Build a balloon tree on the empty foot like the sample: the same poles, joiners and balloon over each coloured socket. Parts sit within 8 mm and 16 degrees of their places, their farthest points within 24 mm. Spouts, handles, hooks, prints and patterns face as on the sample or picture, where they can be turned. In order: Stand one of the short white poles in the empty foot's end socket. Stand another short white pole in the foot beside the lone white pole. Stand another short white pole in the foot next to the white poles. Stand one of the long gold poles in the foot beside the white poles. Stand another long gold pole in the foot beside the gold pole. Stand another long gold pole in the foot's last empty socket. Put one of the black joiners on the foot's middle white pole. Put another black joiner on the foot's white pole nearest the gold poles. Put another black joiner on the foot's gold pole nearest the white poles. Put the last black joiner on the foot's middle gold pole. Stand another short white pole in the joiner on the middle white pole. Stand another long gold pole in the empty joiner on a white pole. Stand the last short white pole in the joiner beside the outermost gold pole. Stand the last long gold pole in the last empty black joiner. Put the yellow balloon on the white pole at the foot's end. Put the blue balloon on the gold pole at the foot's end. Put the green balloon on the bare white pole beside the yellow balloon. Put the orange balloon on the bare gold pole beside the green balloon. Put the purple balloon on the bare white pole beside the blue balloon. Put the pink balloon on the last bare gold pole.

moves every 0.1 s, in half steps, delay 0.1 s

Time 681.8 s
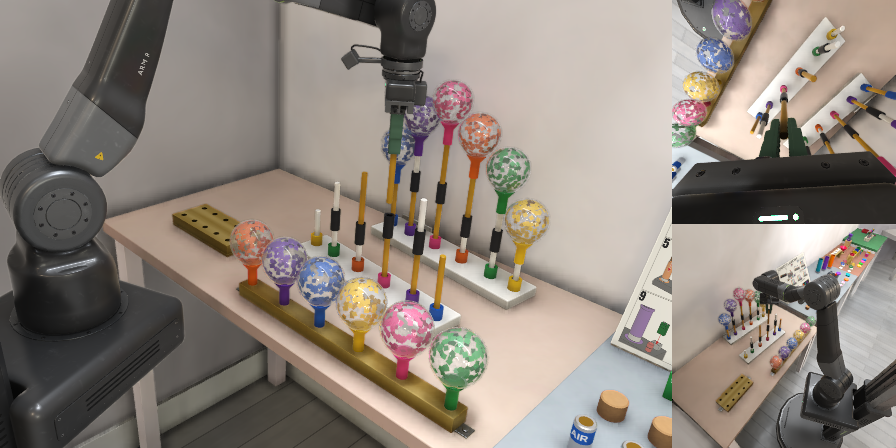C526 R531592515500600500508500600010e452498482

R503524497
R501526499
R499520499
R496516499
R497512500
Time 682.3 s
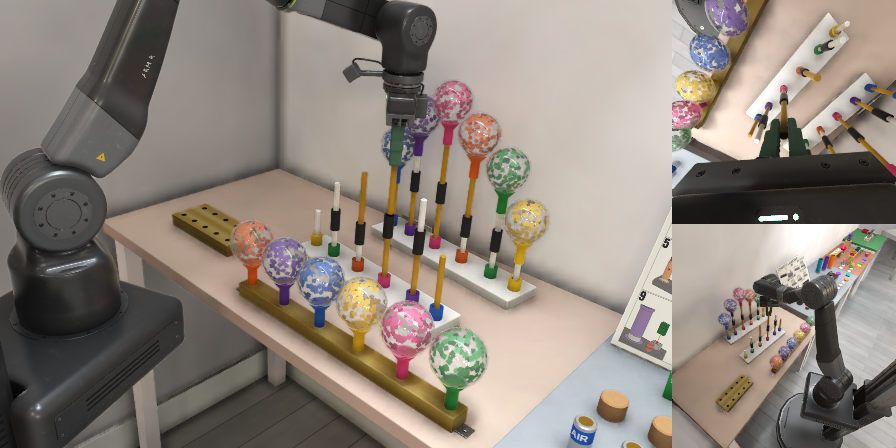C526 R531598515500600500508500600010e454500483

R497514500
R497520500
R497522497
R497526497
R497528500
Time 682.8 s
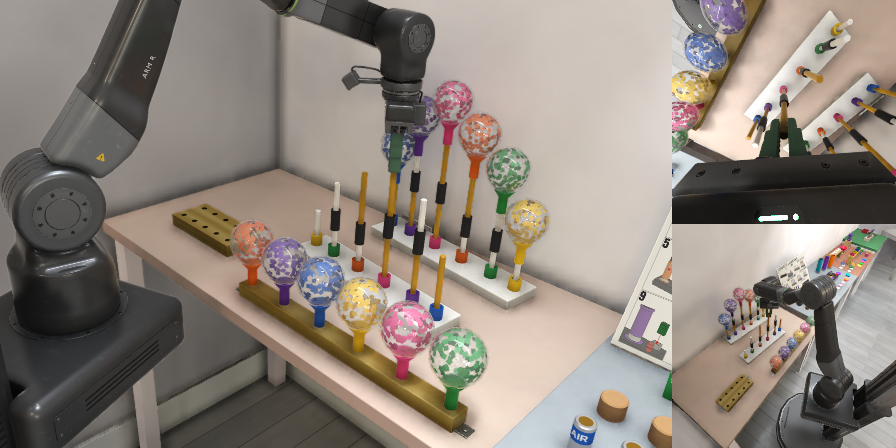C526 R531600515500600500508500600010e455500484

R497526500
R496524499
R496524499
R497526500
R497528500
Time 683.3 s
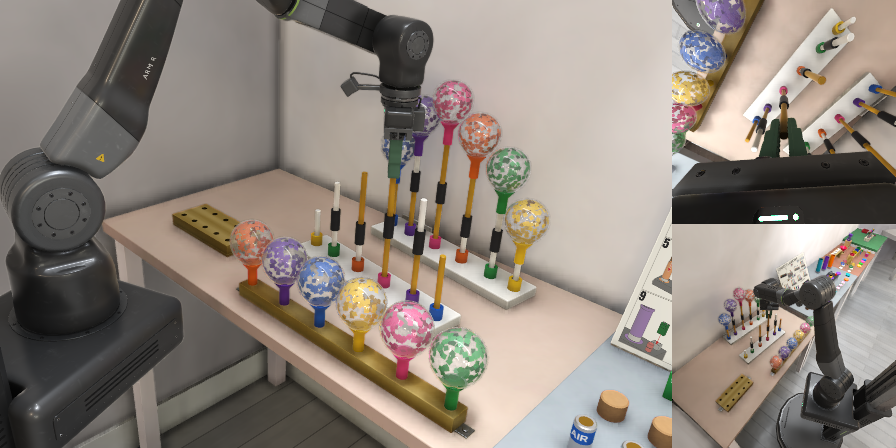C526 R531603515501600500508500600010e455501484

R499530499
R499532499
hold
R497532500
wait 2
R497524500
R497514500
R497506500
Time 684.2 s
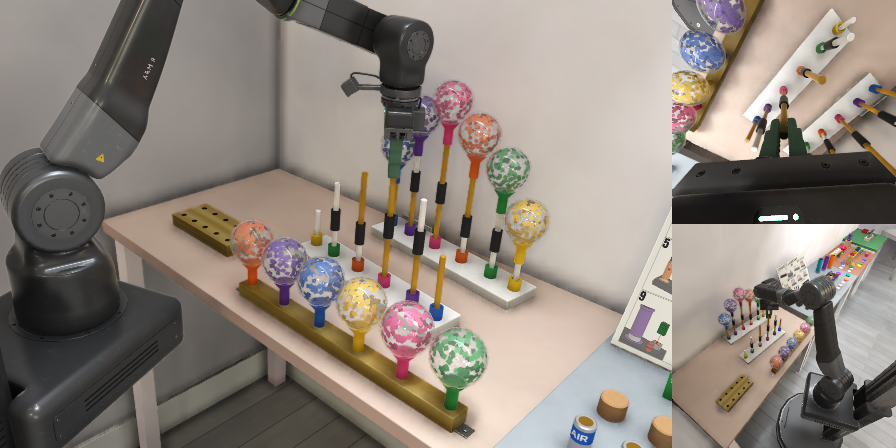C526 R531603515501600500508500600010e456501484

R497498500
hold
R496496499
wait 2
R497496500500500500520
hold
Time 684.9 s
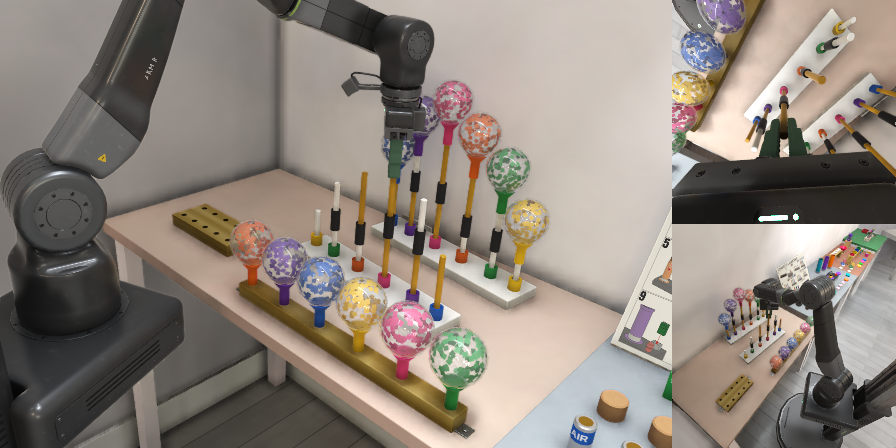C526 R531603515500600500508500600010e455501484

hold
hold
hold
R497500497
R497490497
R497476497
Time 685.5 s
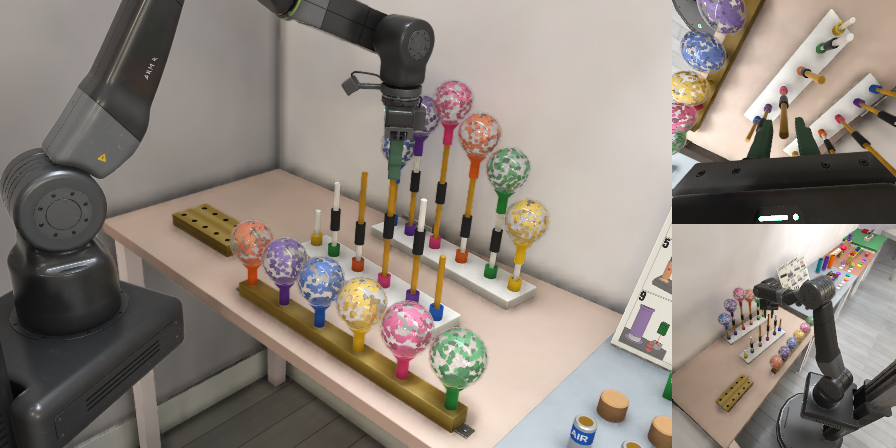C526 R531603515500600500508500600030e455501484

R490466493500498500500
R479464484500496500500
R467482465500492500500
R454518443500488500500
R452544425500488500526
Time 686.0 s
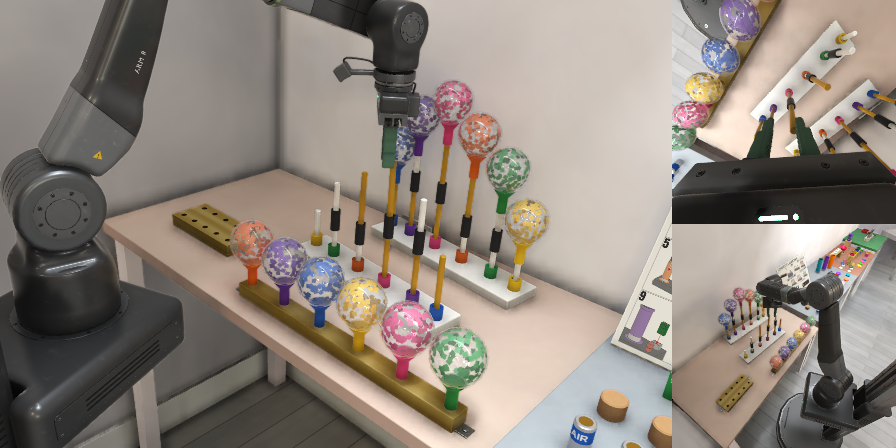C526 R527596510501600500503500600030e450497480

R459564414
R501502501500500500500
hold
hold
hold
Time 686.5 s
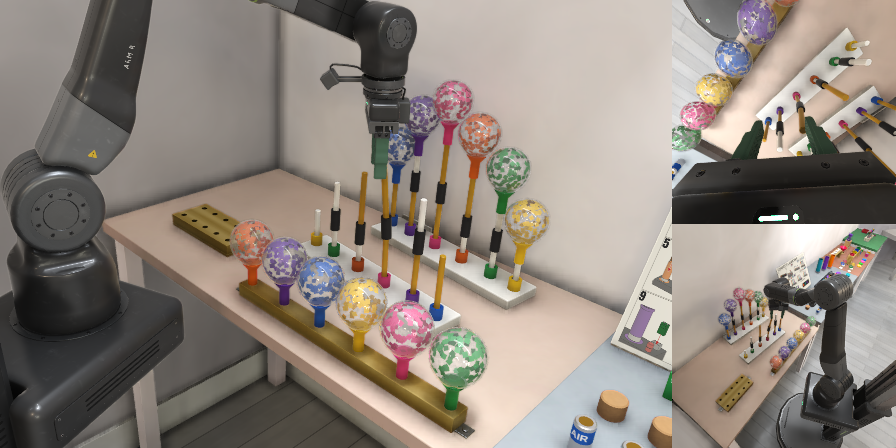C526 R523597504502600502500498600056e445493475

hold
R499504501499500501474
hold
hold
hold
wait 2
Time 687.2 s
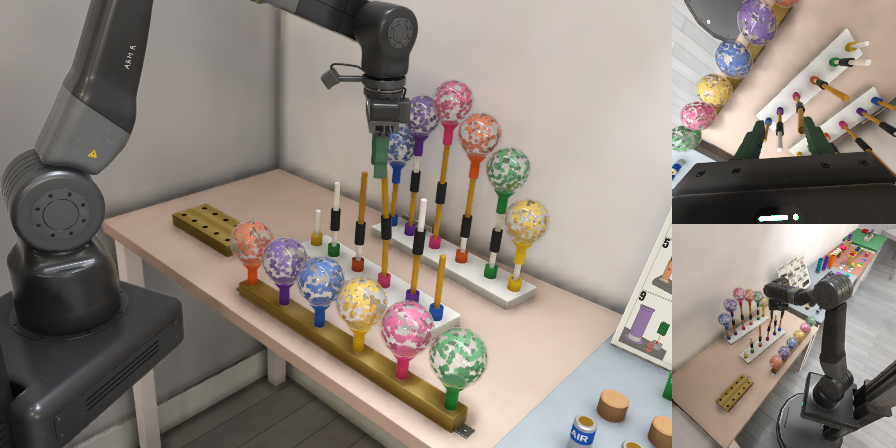C526 R523597504502600502500498600041e446494475

hold
hold
hold
R500498500501500499514
R501494501503502497500
